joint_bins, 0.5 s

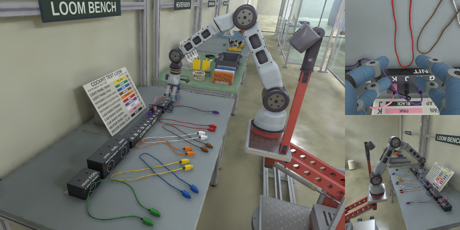R joints -3 24 105 0 48 -87, 822 28 157, 6 0 -100, 0 100 0, 38, tips 18 -27 147, 18 27 147, -18 26 147, -18 -27 147. Torso joints 415. Base. Camera 420 1260 679, 28 -86 -44, -94 -33 4

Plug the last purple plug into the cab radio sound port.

153 140 121 122 193 106 85 128 128 128 128 128 128 128 128 128 128 128 128 128 128 128 128
